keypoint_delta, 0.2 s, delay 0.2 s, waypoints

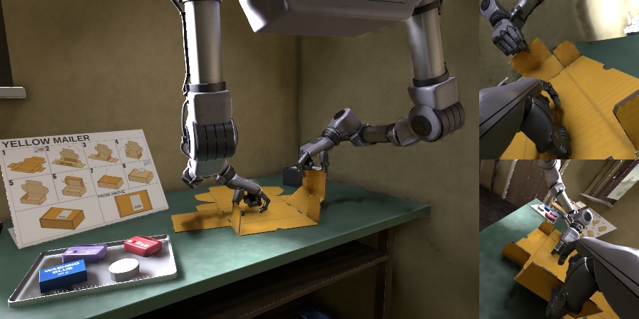R 221 236 989, -17 98 -4, -95 -17 -27, 27, tips 15 17 108, 23 75 110, 5 44 74, -11 40 66, -27 38 59. L 28 337 935, 10 99 3, -96 10 -28, 25, tips 16 -19 108, 23 -75 109, 5 -44 74, -11 -40 66, -27 -38 59. Base. Camera 1109, 0 17 99, 100 3 0

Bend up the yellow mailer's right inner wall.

R482486496493500497501500499t500501500i500500500m500500500r500500499l500500499 L499506499500501501509498503t497501503i500501500m500500499r500500500l500500500 B500500500
